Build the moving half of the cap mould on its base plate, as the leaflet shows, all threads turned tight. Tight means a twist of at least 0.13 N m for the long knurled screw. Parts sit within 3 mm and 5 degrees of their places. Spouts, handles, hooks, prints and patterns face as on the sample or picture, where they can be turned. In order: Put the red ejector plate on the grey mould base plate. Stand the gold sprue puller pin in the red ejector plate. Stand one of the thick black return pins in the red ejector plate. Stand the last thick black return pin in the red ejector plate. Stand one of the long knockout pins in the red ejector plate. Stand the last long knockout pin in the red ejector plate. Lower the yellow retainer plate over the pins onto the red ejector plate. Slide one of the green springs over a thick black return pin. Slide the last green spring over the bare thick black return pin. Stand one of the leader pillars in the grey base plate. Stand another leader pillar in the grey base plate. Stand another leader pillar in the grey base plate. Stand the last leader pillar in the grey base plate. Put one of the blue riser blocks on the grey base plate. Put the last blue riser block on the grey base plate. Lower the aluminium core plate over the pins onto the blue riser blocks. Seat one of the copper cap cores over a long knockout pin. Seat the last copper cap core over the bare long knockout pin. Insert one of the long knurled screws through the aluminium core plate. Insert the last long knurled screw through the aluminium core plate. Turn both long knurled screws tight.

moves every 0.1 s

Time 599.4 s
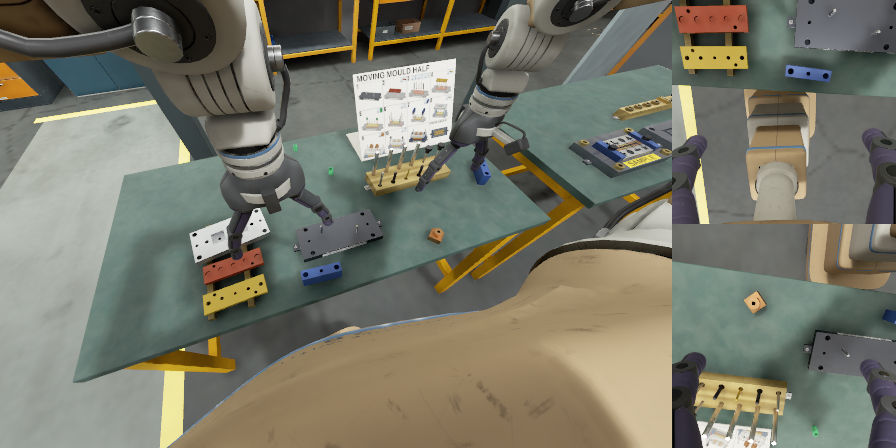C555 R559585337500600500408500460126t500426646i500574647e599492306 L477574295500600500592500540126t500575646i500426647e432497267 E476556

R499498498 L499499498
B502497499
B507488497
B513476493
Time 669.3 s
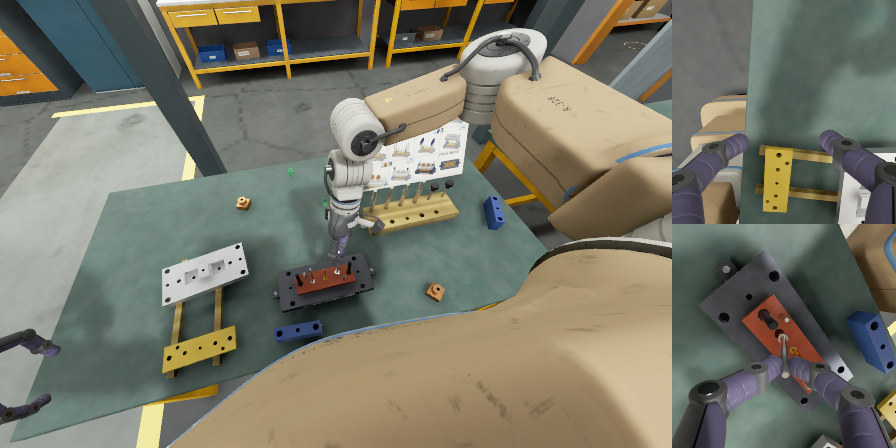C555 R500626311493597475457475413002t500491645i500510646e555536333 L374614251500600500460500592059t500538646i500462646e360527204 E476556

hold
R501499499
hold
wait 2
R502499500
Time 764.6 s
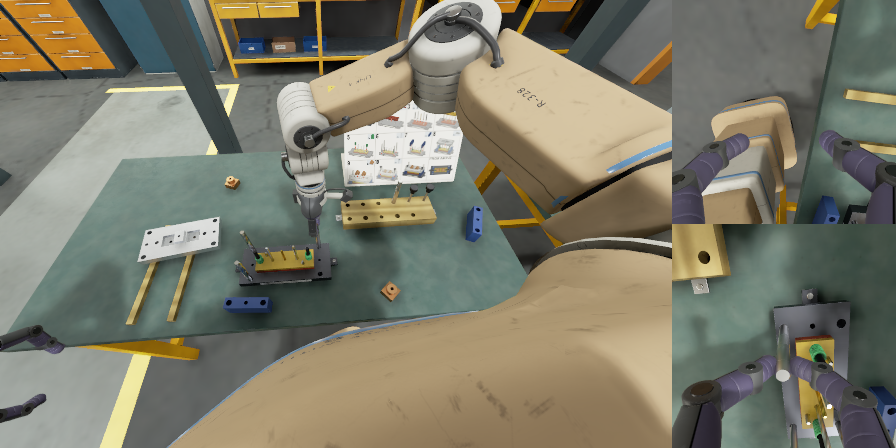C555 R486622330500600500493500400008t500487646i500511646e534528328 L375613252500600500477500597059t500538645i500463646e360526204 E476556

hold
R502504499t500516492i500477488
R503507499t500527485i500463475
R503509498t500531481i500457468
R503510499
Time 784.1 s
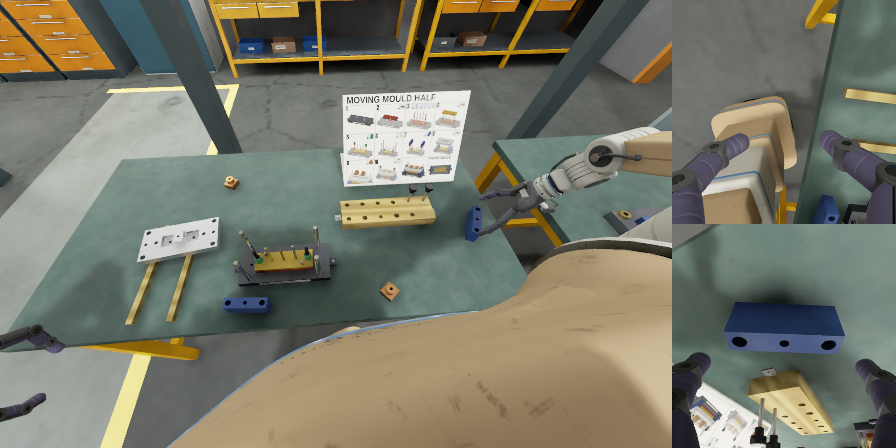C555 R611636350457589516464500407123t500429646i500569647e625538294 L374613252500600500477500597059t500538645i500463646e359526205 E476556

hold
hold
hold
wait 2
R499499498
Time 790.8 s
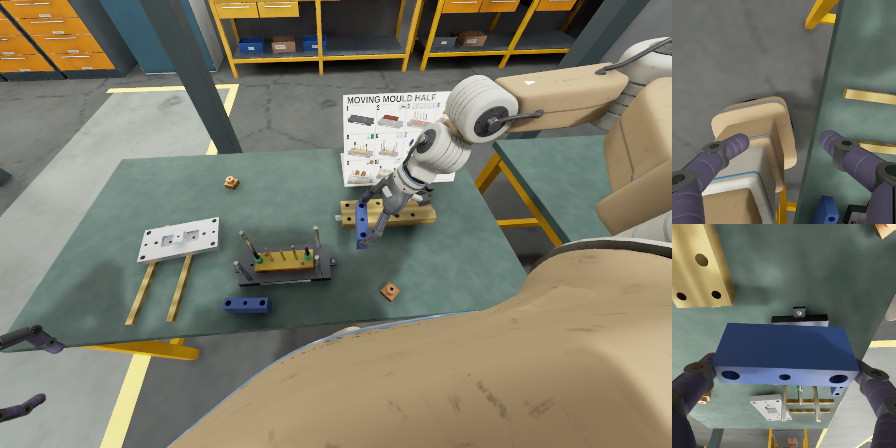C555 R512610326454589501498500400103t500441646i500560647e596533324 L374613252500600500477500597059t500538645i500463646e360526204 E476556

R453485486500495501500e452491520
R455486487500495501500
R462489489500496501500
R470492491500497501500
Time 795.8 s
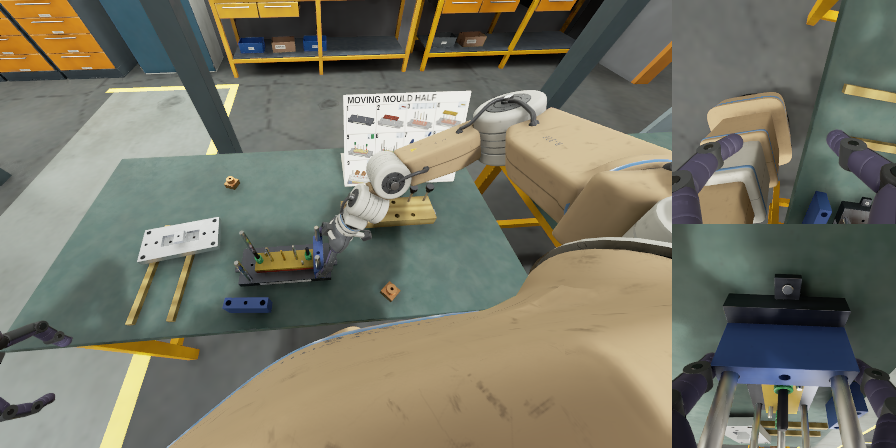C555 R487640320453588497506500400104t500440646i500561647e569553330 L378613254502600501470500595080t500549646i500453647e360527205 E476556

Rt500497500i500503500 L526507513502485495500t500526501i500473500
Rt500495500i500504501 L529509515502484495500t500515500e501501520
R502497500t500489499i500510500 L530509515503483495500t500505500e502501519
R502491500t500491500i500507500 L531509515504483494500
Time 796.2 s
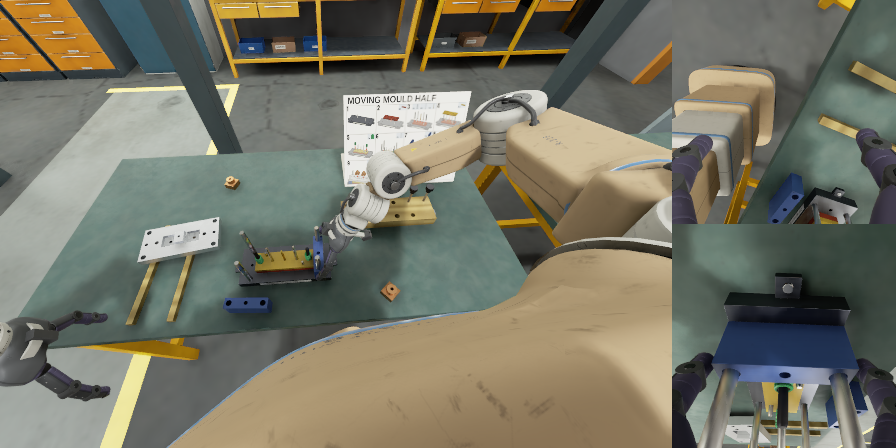C555 R487640320453588497506500400121t500431646i500569647e569553330 L391618260509599506447500585123t500570646i500431647e360528213 E476556

R502482499t500496500i500503500 L530509515504483494500
R501477499 L530509515504483495500
R501476500i500498500 L530509515505483496500
R505477500 L530509515505483496500
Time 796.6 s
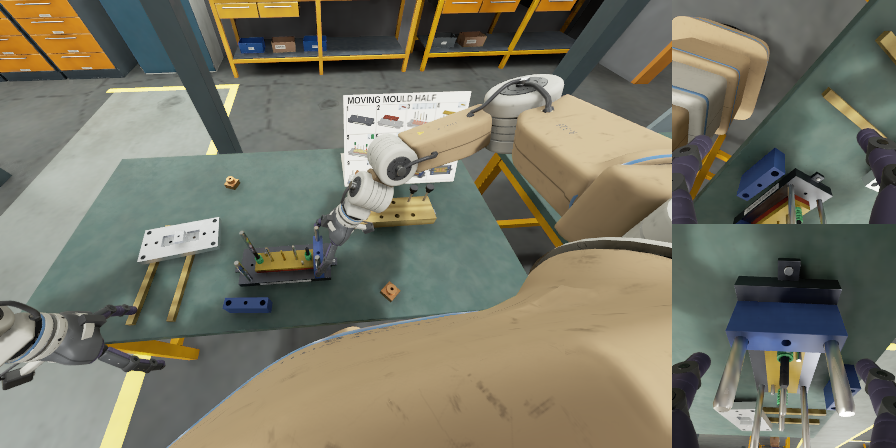C555 R487630320453588498506501400123t500430646i500569647e570548331 L404623268514598515427500568123t500570646i500430647e361531220 E476556

R511478501500500498500 L531509515505483496500
R525483504500500495500e513481501 L530508514506483496500
R540488508500500493500e522481498 L531508515506483496500
R549490509500499492500e529482495 L531508515506483497500
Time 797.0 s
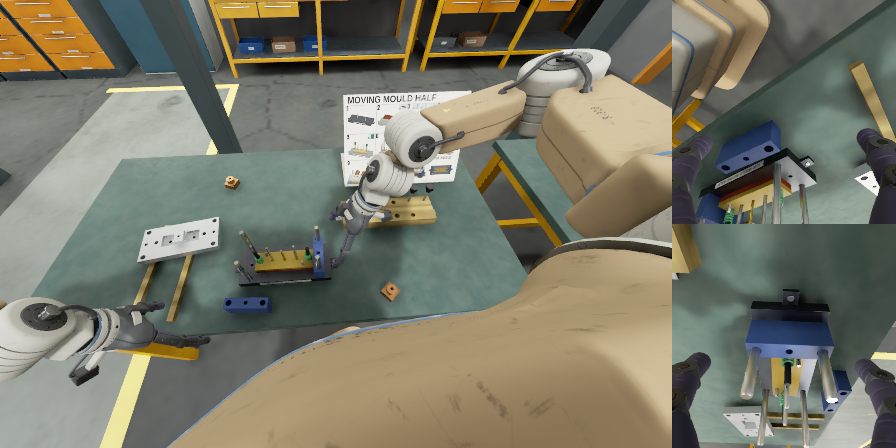C555 R500624322460592498506501400123t500430646i500569647e577540331 L417627275514596526412500547123t500570646i500430647e364537230 E476556

R552490510500499491500 L531509515506483498500
R553490511501500490500 L531509515506483498500e520513537
R553490510501500490500 L530509515506483498500
R552489510500500489500 L529508514506483499500
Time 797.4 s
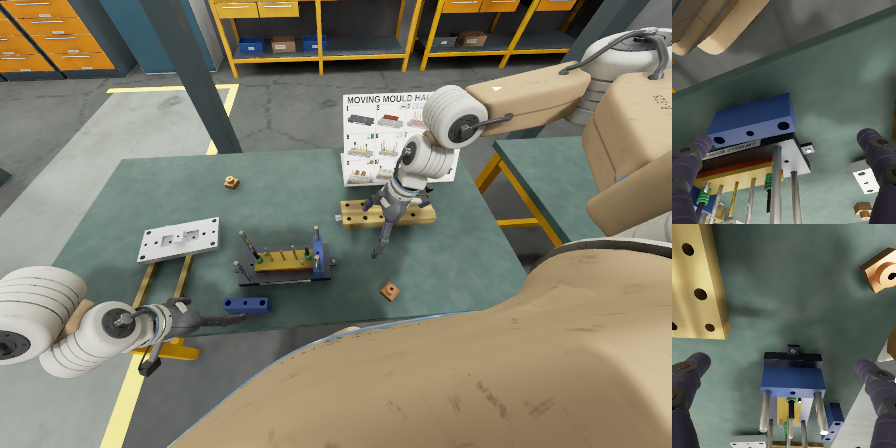C555 R523620327473596499507501400123t500430646i500569647e591533327 L430632282509593537403500523123t500570646i500430647e373543245 E476556

R551490510500500489500 L527507512505484499500
R552490511501500489500 L524507511505486499500
R551490510501500490500 L519506508504489500500
R550489509501500490500e519491486 L514505505503492500500
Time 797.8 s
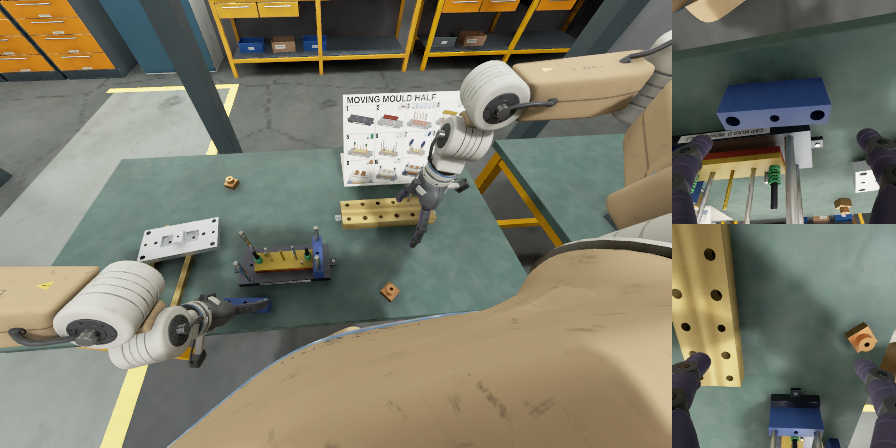C555 R546616331487599499506500400123t500430646i500569647e602530320 L439635287502590544400500504123t500570646i500430647e388548260 E476556

R545490508500500491500 L508505503502495500500
R527493505500500494500 L503503501
R509497501 L501500499501499500500
hold
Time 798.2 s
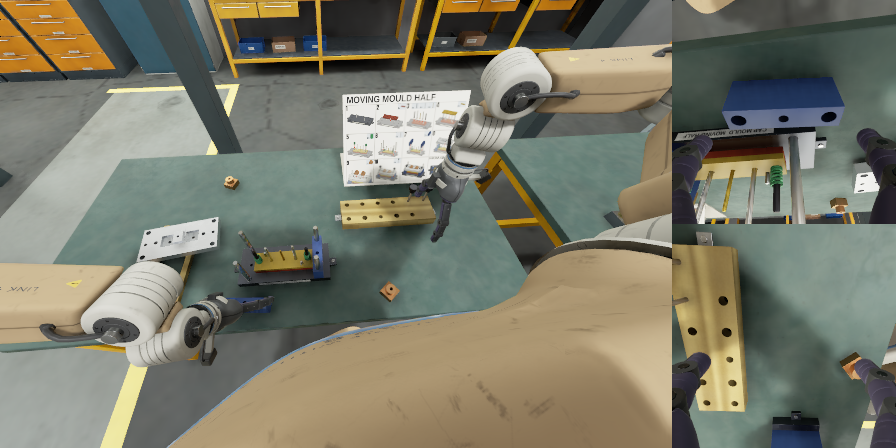C555 R556614333493600499506500400123t500430646i500569647e607528316 L441636288500589545400500501123t500570646i500430647e392550263 E476556

hold
hold
hold
R499498498
R498498498 L499499497
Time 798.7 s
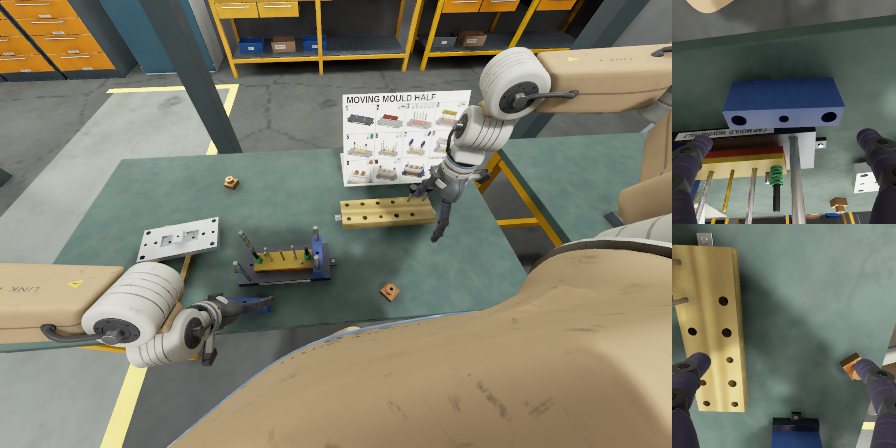C555 R556614333494600499506500400123t500430646i500569647e607528316 L441636287500589545400500501123t500570646i500430647e392550263 E476556

hold
hold
hold
R513496501500500497500e502495498 L500506499
R525494504501500495500e508493493 L500514498
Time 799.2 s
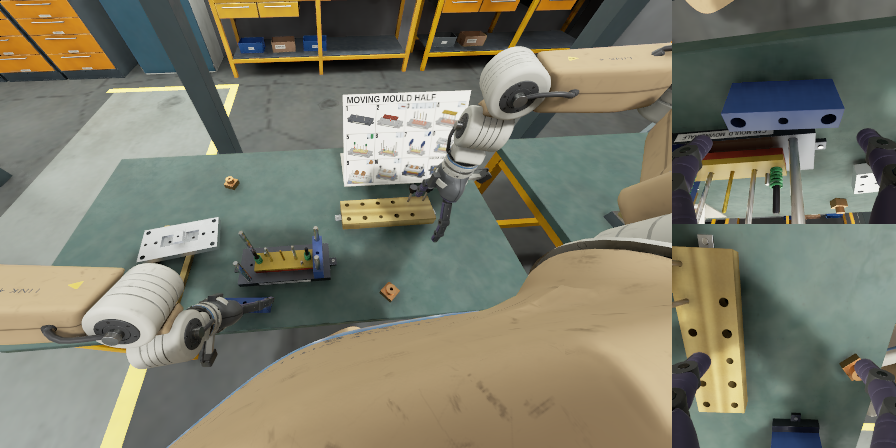C555 R558613334495600499506500400123t500430646i500569647e607527316 L441638287500589545400500501123t500570646i500430647e392552262 E476556

R523496503501500496500 L500514498
R516498501500500497500 L500511498
R507499500 L500509499
L499509499
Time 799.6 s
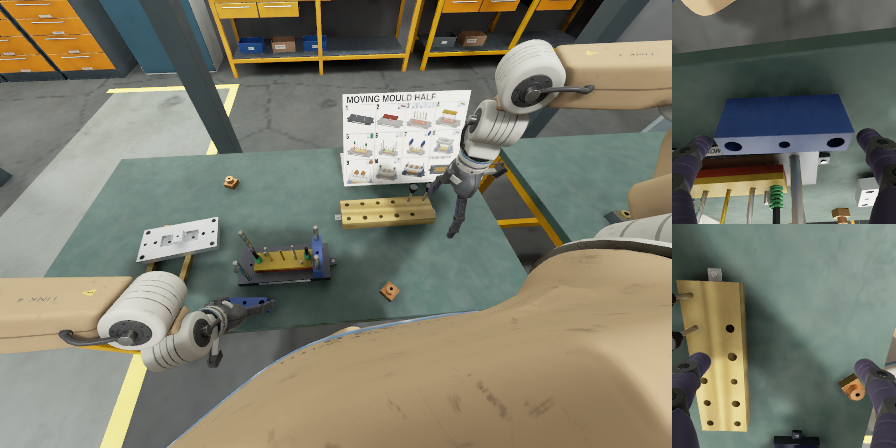C555 R565612335499600500506500400123t500430646i500569647e610526313 L441643287500589545400499501123t500570646i500430647e390556260 E476556

L499505499
hold
R500498498
hold
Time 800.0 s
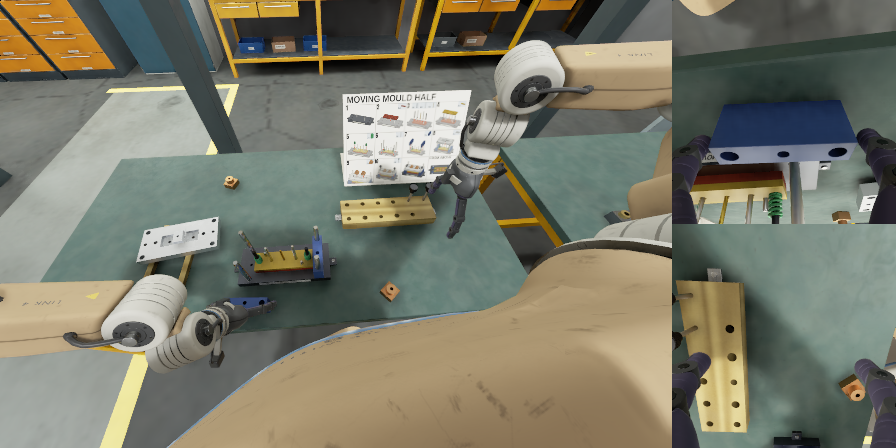C555 R565612335500600500506500400123t500430646i500569647e610526313 L441645287500589545400500501123t500570646i500430647e390557259 E476556

Lt500494500i500505500
L500499498500501500500
hold
Lt500498500i500504500
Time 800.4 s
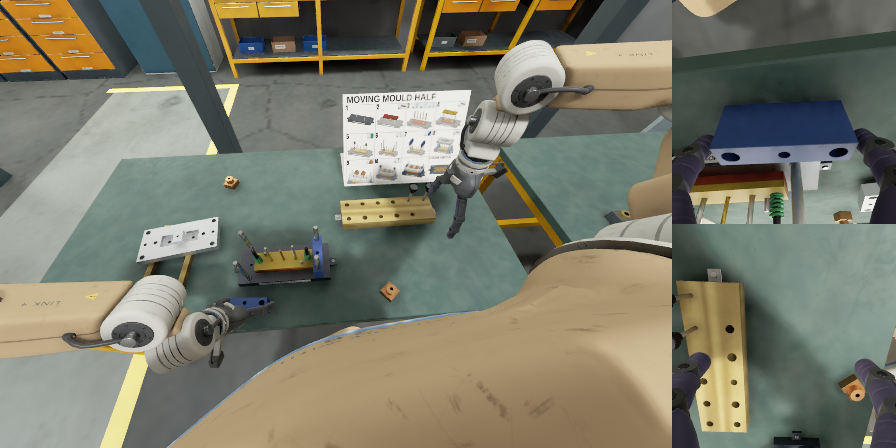C555 R565612335500600500506500400123t500430646i500569647e610526313 L441645287500589545400500502112t500564646i500436647e390557259 E476556

Li500504500
Lt500498500i500504500
Lt500497500i500504500
L499498499i500499500
Lt500494501i500511502
Lt500479502i500535501
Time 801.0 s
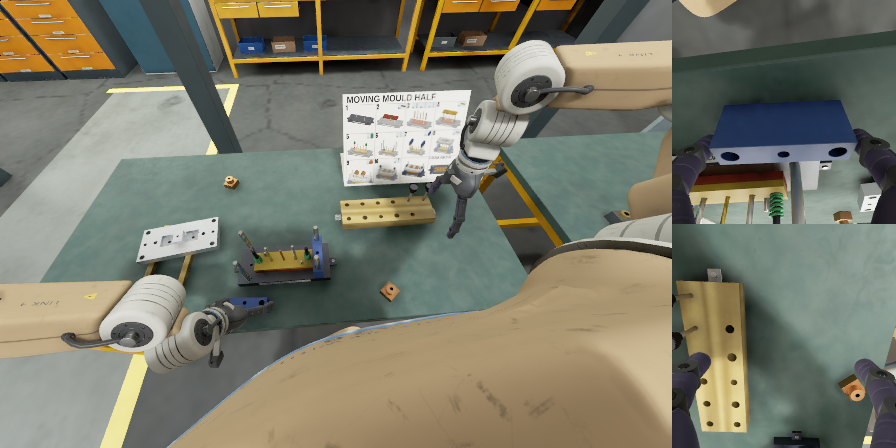C555 R565612335500600500506500400123t500430646i500569647e610526313 L441645287500589545400500502107t500562646i500438647e390557259 E476556

L500499499t500465499i500556493
Lt500461498i500561490
Lt500460497i500561488
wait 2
L500494499
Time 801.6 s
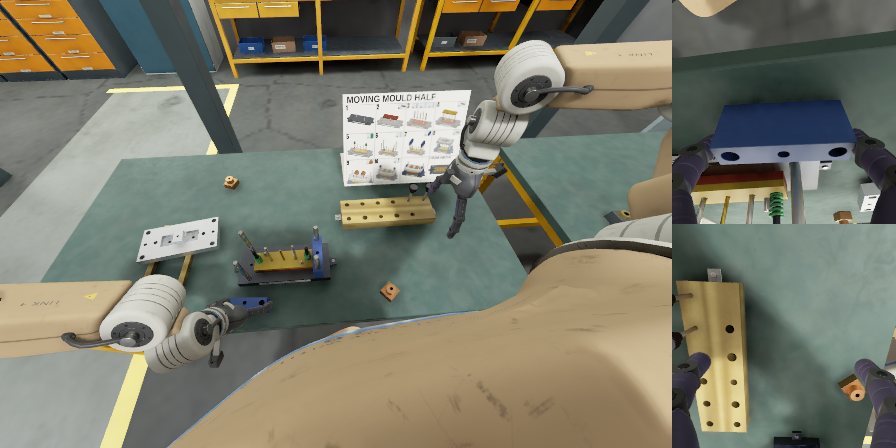C555 R565612335500600500506500400123t500430646i500569647e610526313 L441645287500589545400500502103t500560647i500440647e390557259 E476556

L500489499
L500482499
L500480499e502484507
L500486499e502487506
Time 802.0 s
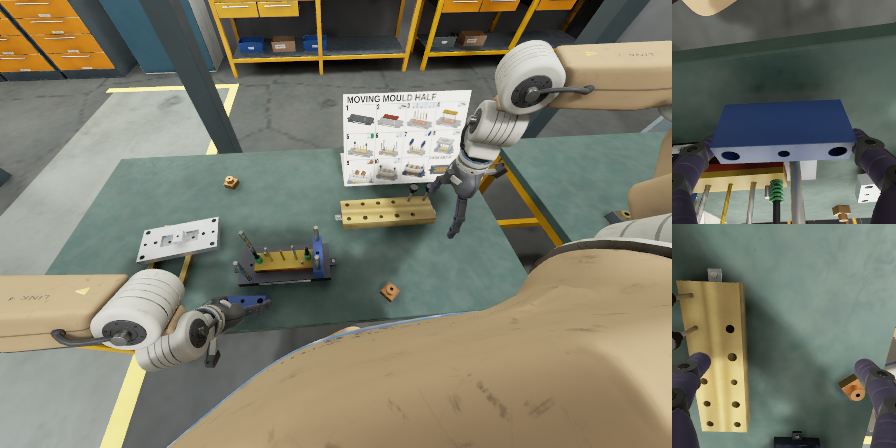C555 R565613335500600500506500400123t500430646i500569647e610526313 L441640287501589545400500502103t500560647i500440647e391554261 E476556

L499490498
L499493497
hold
hold
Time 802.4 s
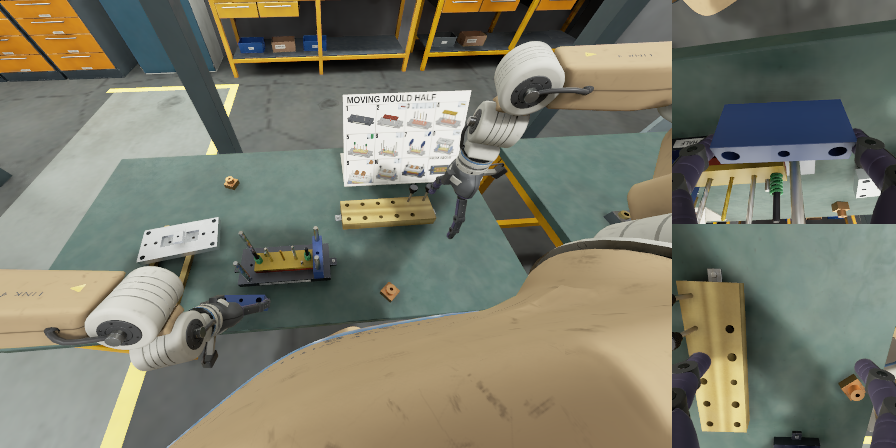C555 R565613335500600500506500400123t500430646i500569647e610526313 L441639287500589545400500502103t500560647i500440647e391552261 E476556

hold
hold
L500497499
hold
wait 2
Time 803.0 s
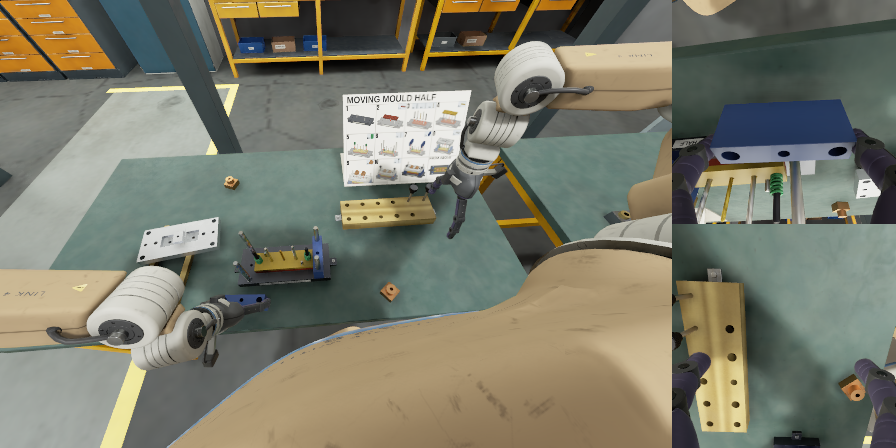C555 R565613335500600500506500400123t500430646i500569647e610526313 L441639287500589545400500502103t500560647i500440647e391552261 E476556

L500485498
L499471498501502500500
L498458499501506500500
L496451499500510500500
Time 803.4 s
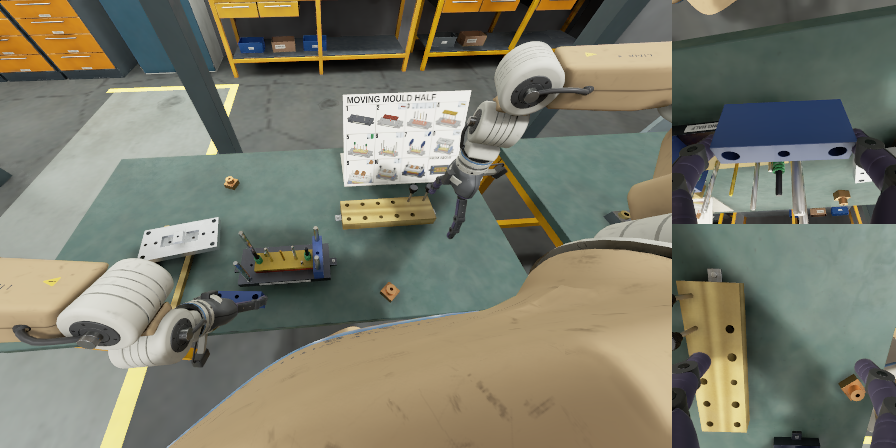C555 R565613335500600500506500400123t500430646i500569647e610526313 L440629287502589546400500506103t500560647i500440647e391544263 E476556

L494454500500514500500
L494461503500518500500
L494468505500520500500e469480471
L495475507500519499500e474486472
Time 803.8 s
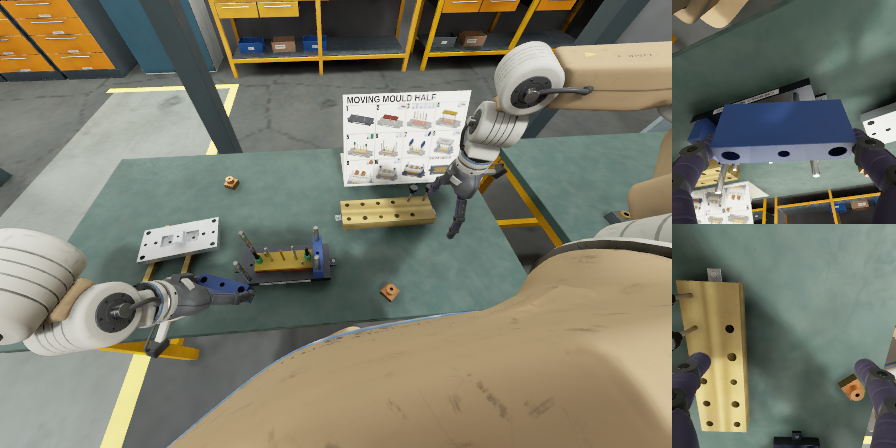C555 R565613335500600500506500400123t500430646i500569647e610526313 L438613289513589543405499530103t500560647i500440647e379532254 E476556

L496480509501519499500
L496483511501519500500
L497486511501519500500
L497488512501519499500
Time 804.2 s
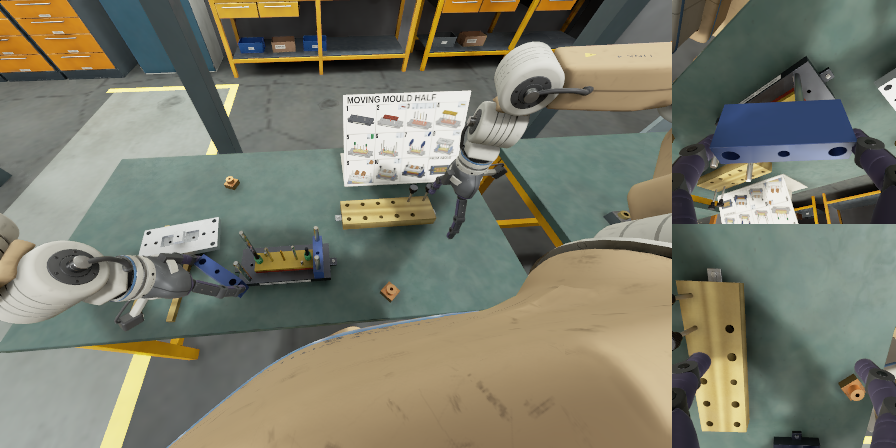C555 R566613335500600500506500400123t500430646i500569647e610526313 L437608294525589538417500556103t500560647i500440647e373531246 E476556

L497490513500519499500
L497491514500519500500
L498491515501519500500
L498493514501518500500
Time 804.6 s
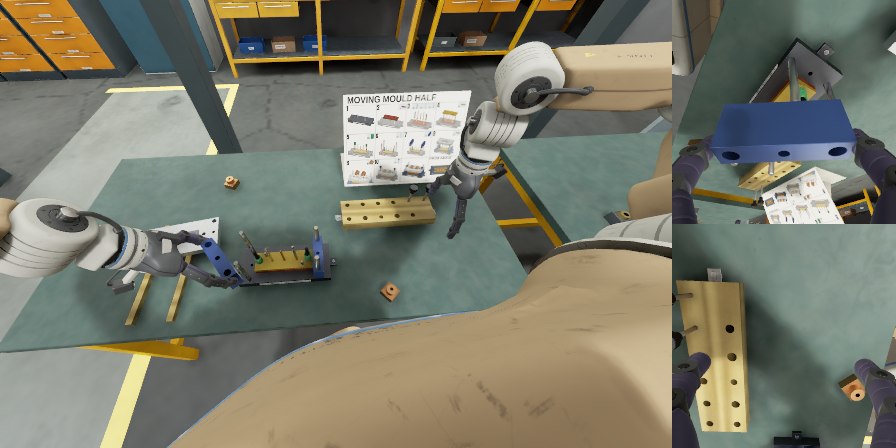C555 R566613335500600500506500400123t500430646i500569647e610526313 L437605300535589528437500577103t500560647i500440647e372530245 E476556

L498493516501519500500
L499494516501519500500
L499494516501518500500
L499495516501518501500
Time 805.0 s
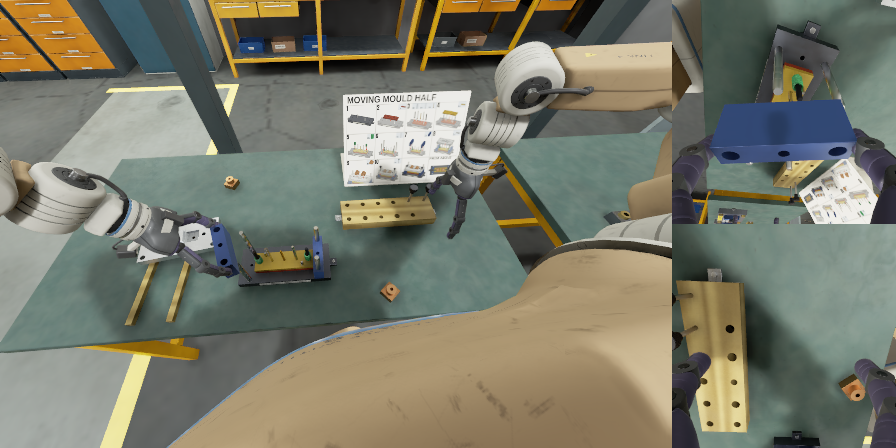C555 R566613335500600500506500400123t500430646i500569647e611526313 L437604307542589517461500592103t500560647i500440647e377529251 E476556

L499496516501518501500e521490521
L499497515501517500500
L499497513501514500500
L499499509501511500500
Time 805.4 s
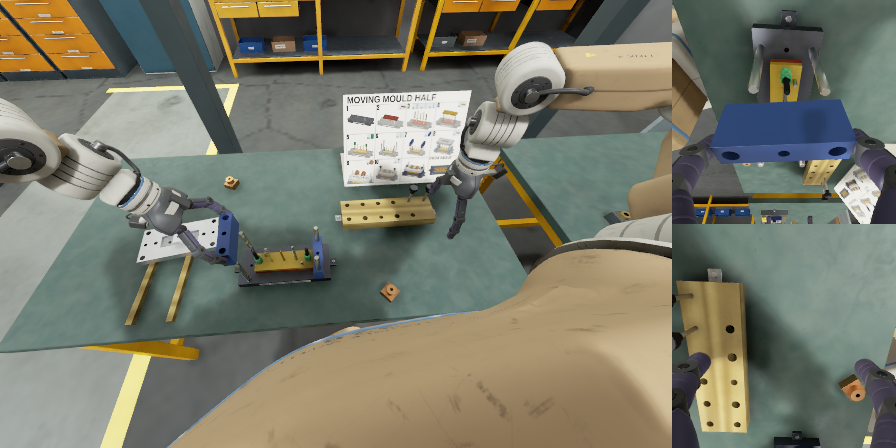C556 R566613335500600500506500400123t500430646i500569647e610526313 L437605314545589506486500599103t500560647i500440647e385526259 E476556

L498502505501507500500
L498505501500503501500
L499503499500501501500
hold
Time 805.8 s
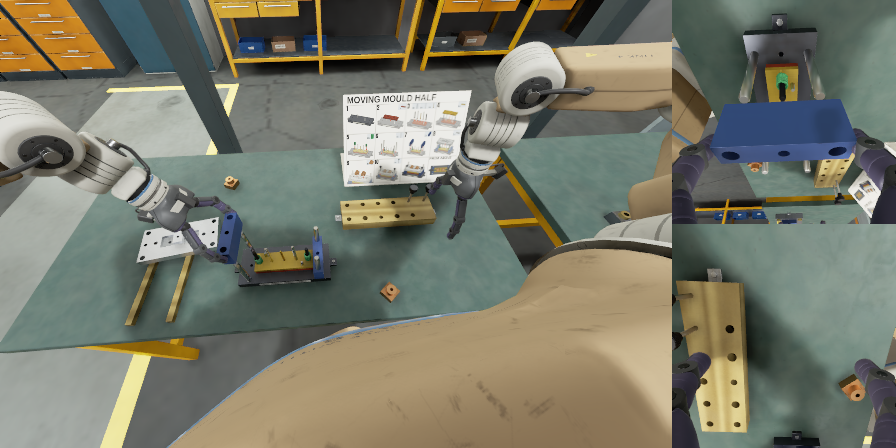C556 R566613335500600500506500400123t500430646i500569647e611526313 L437607316545589503493500600103t500560647i500440647e389527262 E476556

hold
hold
hold
hold
L499496497500501499500
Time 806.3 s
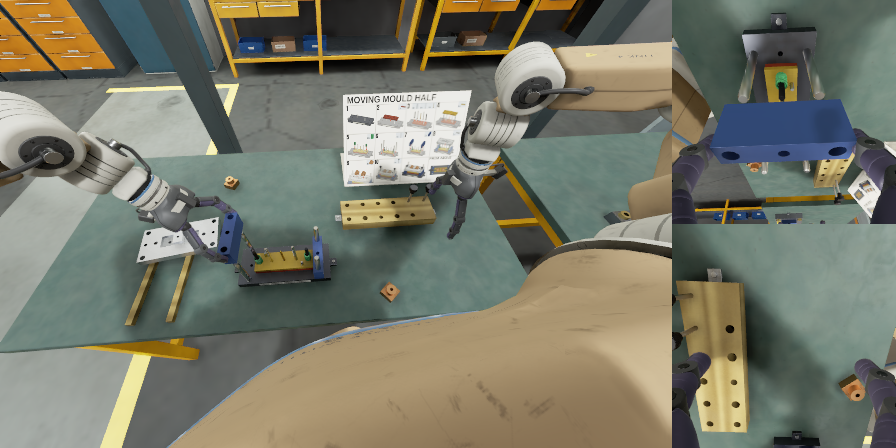C555 R566613335500600500506500400123t500430646i500569647e610526313 L437607316545589503493499600103t500560647i500440647e389527262 E476556

hold
L499496498500500500500
L499495498
hold
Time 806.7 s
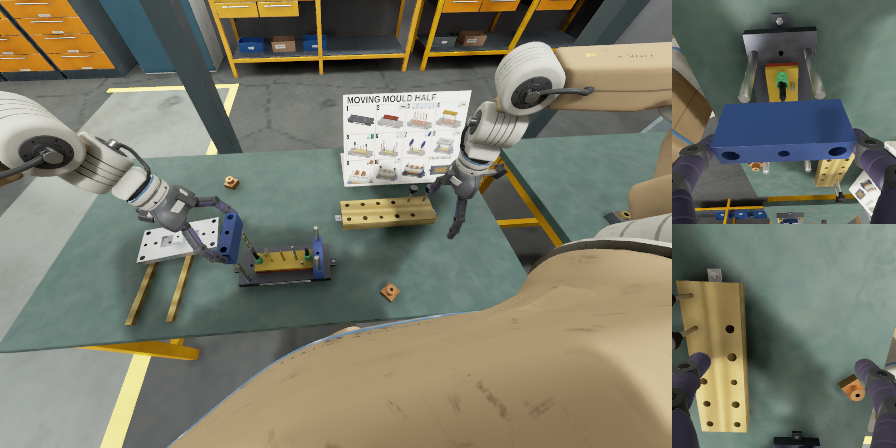C555 R566613335500600500506500400123t500430646i500569647e610526313 L437607316545589503494500600103t500560647i500440647e389527262 E476556

hold
L499499498
L499502498
L499503497500500499500
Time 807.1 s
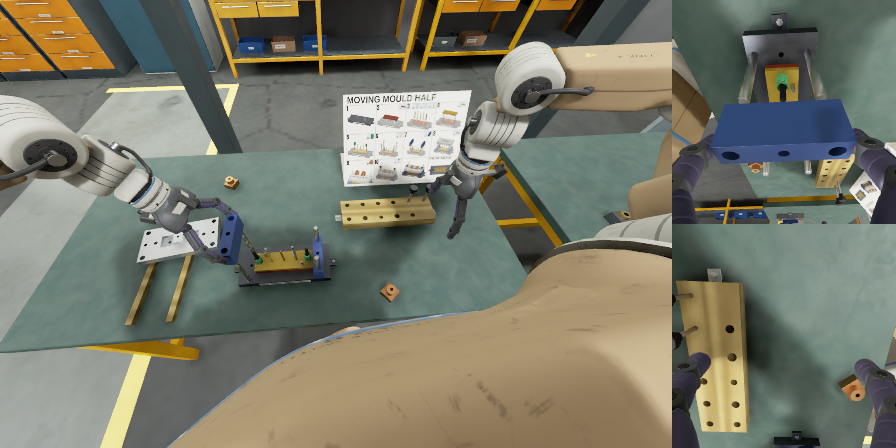C555 R566613335500600500506500400123t500430646i500569647e610526313 L437609316545589503494500600103t500560647i500440647e389527262 E476556

L499503498
L499503498
L500503498
L500502497
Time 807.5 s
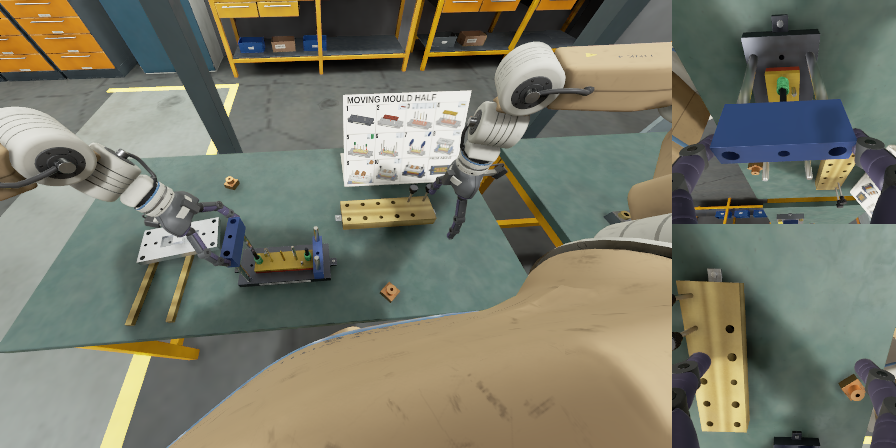C555 R566613335500600500506500400123t500430646i500569647e610526313 L437612316546589503494500600103t500560647i500440647e389530262 E476556

L499501498
L498501498
L499502498
L499501498
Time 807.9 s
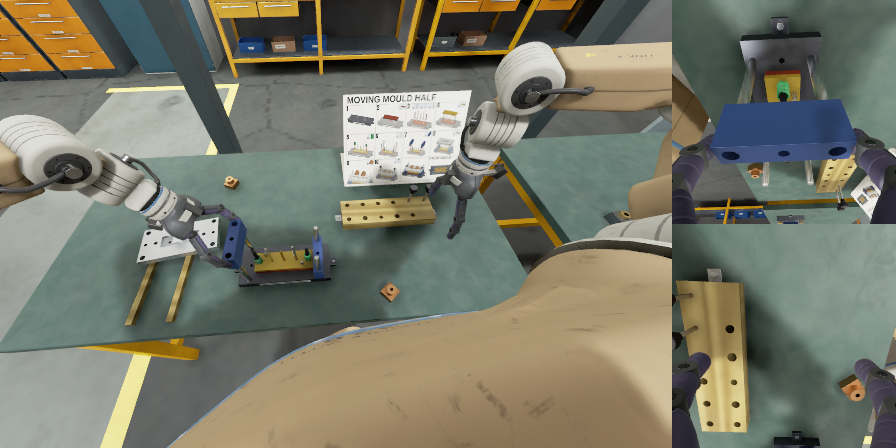C555 R566613335500600500506500400123t500430646i500569647e610526313 L437614316546589503494500600103t500560647i500440647e389531263 E476556

L499501498
hold
hold
hold
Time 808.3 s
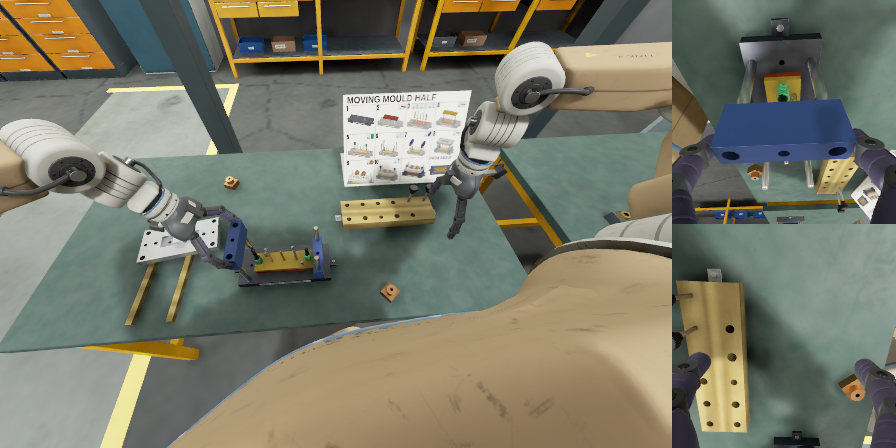C555 R566613335500600500506500400123t500430646i500569647e610526313 L437615316546589503494500600103t500560647i500440647e390532263 E476556

L499506498
L499515498
L499518498
L499516498
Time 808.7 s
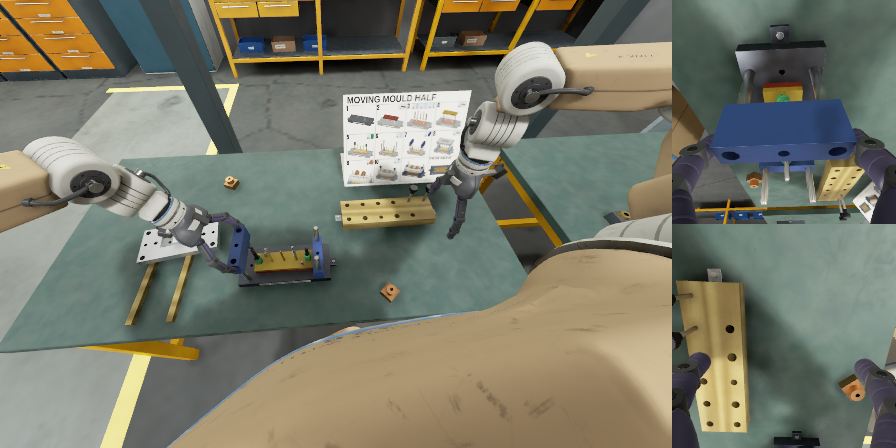C555 R566613335500600500506500400123t500430646i500569647e610526313 L437623316546589503494500600103t500560647i500440647e391536263 E476556

L500517497
L500517498
L499516498
L499516498
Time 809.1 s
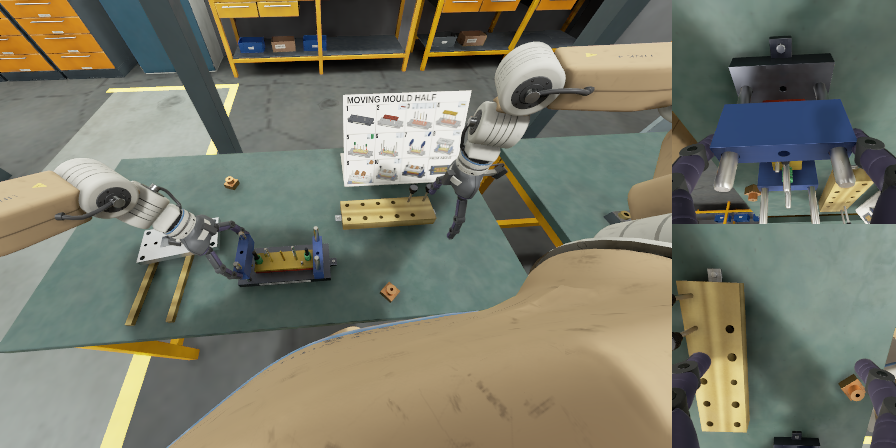C555 R566613335500600500506500400123t500430646i500569647e610526313 L437632316546589503494500600103t500560647i500440647e393542264 E476556

L499517498
L499515498
L499510498
L499505498
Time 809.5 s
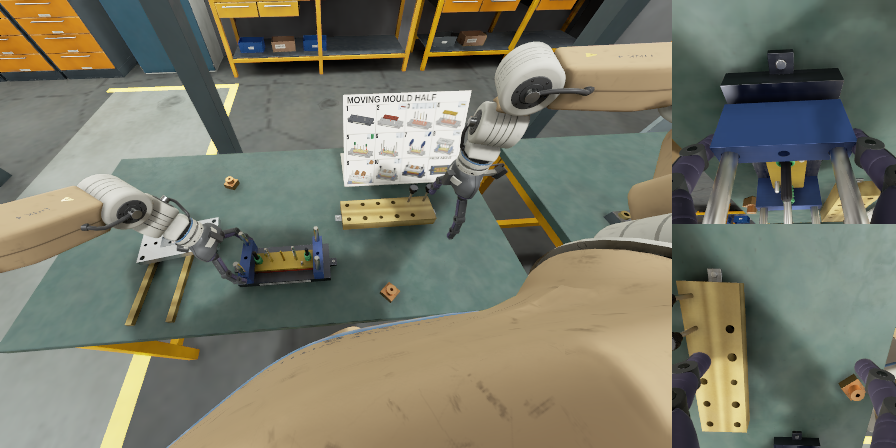C556 R566613335500600500506500400123t500430646i500569647e610526312 L437639316546589503494500600103t500560647i500440647e395547265 E476556

L499500498
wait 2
L500498498t500470499i500547495
Lt500490501i500516501
Lt500501500i500499500
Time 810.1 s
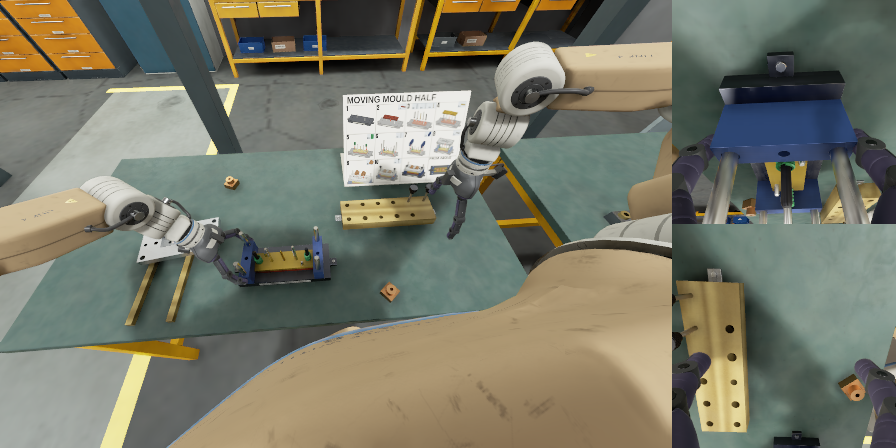C555 R566613335500600500506500400123t500430646i500569647e610526313 L437640316546589503494500600105t500561646i500439647e396548265 E476556

Lt500503500i500497500
L499498498t500504500i500495500
Lt500510499i500490500
Lt500508500i500493500
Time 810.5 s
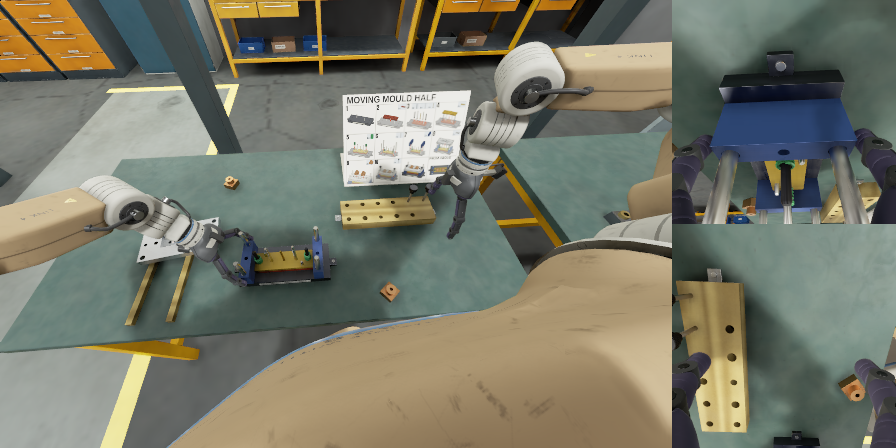C555 R565613335500600500506500400123t500430646i500569647e610526313 L437640316546589503494500600121t500569646i500431647e396548265 E476556

Lt500504500i500497500
hold
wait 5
L500497498
L500490498
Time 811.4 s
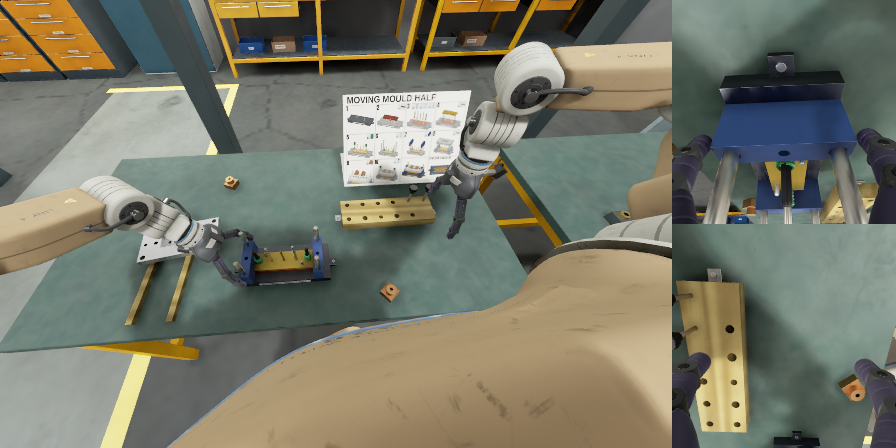C555 R565613335500600500506500400123t500430646i500569647e610526313 L437640316546589503494500600123t500570646i500430647e395548265 E476556

L500482498
L499477498
L500474498
L500474498
